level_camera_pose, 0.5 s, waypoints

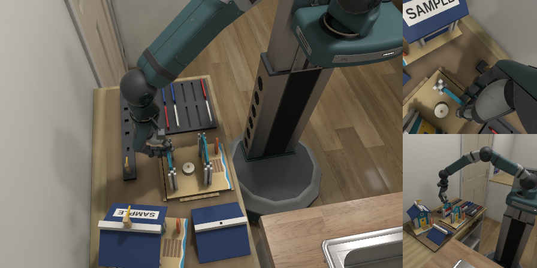R -90 708 421, 59 80 10, -79 60 -14, 7, tips 15 34 126, 22 54 125, 3 57 126. Base. Camera 1741, 0 83 56, 100 -1 0
R477677355559580510421560486007t500500500i500500500m500500500 B500500500

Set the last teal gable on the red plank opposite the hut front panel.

R478678355560580510421560487012t500497500i500504500m499504500
